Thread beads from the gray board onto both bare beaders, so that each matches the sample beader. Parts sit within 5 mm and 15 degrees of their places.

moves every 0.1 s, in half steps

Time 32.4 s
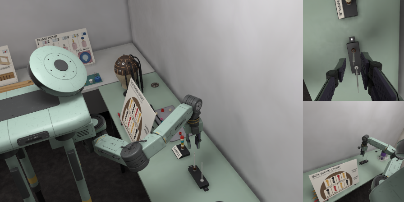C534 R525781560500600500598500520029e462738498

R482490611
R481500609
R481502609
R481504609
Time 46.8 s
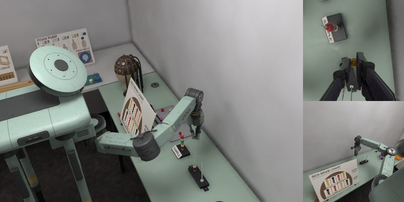C534 R529786576500600501599500511011e471737508

R484478395
R484482406
R485488426
R491494452
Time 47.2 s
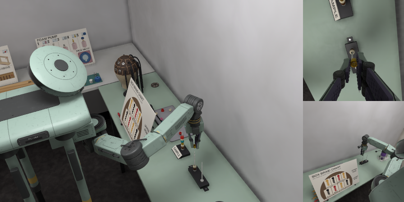C534 R526782556500600501599500511011e460737497

R496498478
R499500492
hold
R500500500
R500502500
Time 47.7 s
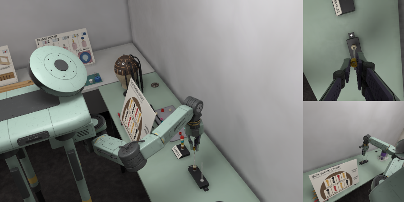C534 R526782553500600500599500511011e458737495

R501508502
R503518501
R502526499
R500532500
